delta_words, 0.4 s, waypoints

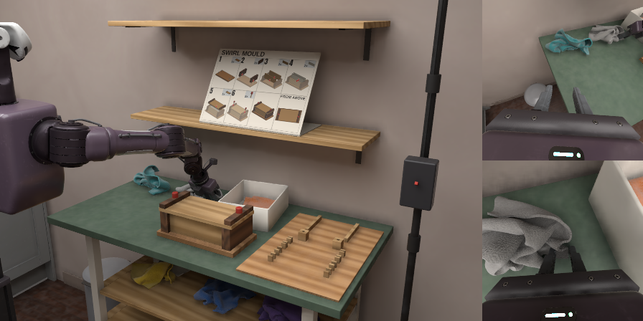R -120 709 1705, 29 88 39, 80 0 -61, 27. L -676 540 1763, 59 71 39, 56 0 -83, 41. Base. Camera 1588, 0 30 95, 100 0 0

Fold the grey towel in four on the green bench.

R right 1 down 3 tipaway 0 close 4 L right 1 near 1 tipaway 0 open 1 B500501500
